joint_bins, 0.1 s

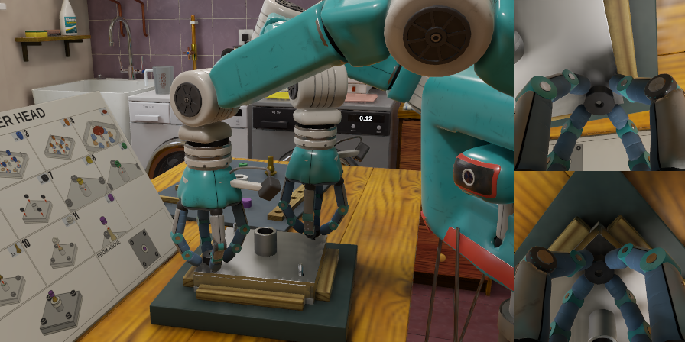R joints 111 42 -88 114 -74 75 -152, 367 -63 80, 1 0 -100, 45 89 0, 19, tips 0 -16 121, 16 0 121, 0 16 121, -16 0 121. L joints 127 13 -127 60 -30 65 142, 528 -5 76, 1 0 -100, -11 99 0, 27, tips 0 21 123, 20 0 122, 0 -20 122, -20 0 122. Torso joints 331. Base. Camera 606 666 383, -20 -94 -27, -98 21 -1

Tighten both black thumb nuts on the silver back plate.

128 128 128 128 128 128 128 9 128 128 128 128 128 128 128 128 128 128 128 128 128 128 128 128 128 128 128 24 128 127 126 124 128 125 128 132 125 132 128 125 128 128 128 128
